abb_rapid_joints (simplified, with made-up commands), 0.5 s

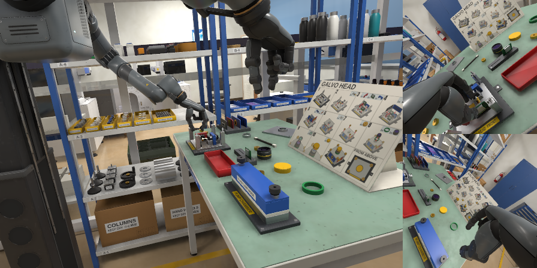R joints 24 91 -38 123 70 -42 22, 537 -299 321, -1 0 -100, 90 43 -1, 23, tips 17 19 124, 26 73 125, 6 44 75, -13 40 67. L joints 8 65 -55 111 3 -44 77, 472 258 103, 0 -2 -100, -100 -1 0, 21, tips 17 -28 123, 25 -66 125, 6 -66 125, -13 -40 67. Torso joints 860. Base. Camera 302 -794 377, 17 95 -28, 98 -20 -8
T_ROB_R: MoveAbsJ [23.8,90.8,-37.9,123.4,69.8,-41.6,22.4], v10, fine, tool0;
T_ROB_R: g_MoveTo 22.8;
T_ROB_R: Set_thumb [16.6,19.0,123.8];
T_ROB_R: Set_index [25.9,73.1,125.0];
T_ROB_R: Set_middle [5.6,43.6,75.0];
T_ROB_R: Set_ring [-13.1,40.3,66.7];
T_ROB_L: MoveAbsJ [7.6,64.5,-55.5,111.3,3.0,-44.3,76.7], v10, fine, tool0;
T_ROB_L: g_MoveTo 21.5;
T_ROB_L: Set_thumb [16.8,-27.7,123.1];
T_ROB_L: Set_index [25.2,-65.6,124.7];
T_ROB_L: Set_middle [5.6,-65.9,124.5];
T_ROB_L: Set_ring [-13.1,-39.9,66.8];
Set_torso [859.5];
Set_base [0.0,0.0,0.0];

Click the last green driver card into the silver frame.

T_ROB_R: MoveAbsJ [23.9,90.7,-37.9,123.3,69.9,-41.6,22.3], v10, fine, tool0;
T_ROB_R: g_MoveTo 22.6;
T_ROB_R: Set_thumb [16.6,18.9,123.7];
T_ROB_R: Set_index [26.1,72.9,125.0];
T_ROB_R: Set_middle [5.6,43.3,74.3];
T_ROB_R: Set_ring [-13.2,40.3,66.8];
T_ROB_L: MoveAbsJ [17.5,58.4,-58.0,112.7,8.8,-55.0,74.0], v200, fine, tool0;
T_ROB_L: g_MoveTo 26.6;
T_ROB_L: Set_thumb [16.8,-25.2,123.1];
T_ROB_L: Set_index [25.2,-68.5,124.8];
T_ROB_L: Set_middle [5.6,-68.4,124.5];
T_ROB_L: Set_ring [-13.1,-39.9,67.0];
